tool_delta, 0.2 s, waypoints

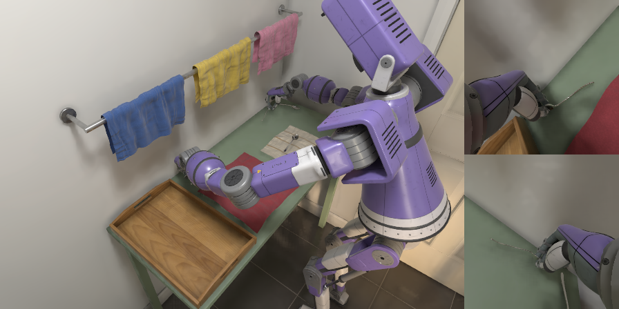R 186 938 1386, -10 99 7, -81 -12 58, 0, tips 15 40 124, 24 55 125, 7 57 125, -10 42 56. L -201 940 911, -3 100 4, 50 5 -87, 0, tips 15 -35 124, 23 -50 125, 6 -49 125, -10 -43 56. Base. Camera 972, -1 68 74, 100 2 0

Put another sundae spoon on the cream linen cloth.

R500498490500500500499t501506498i499496498m500497499r500500500 L501502490500500500500t500494498i499503499m500503498r500500500
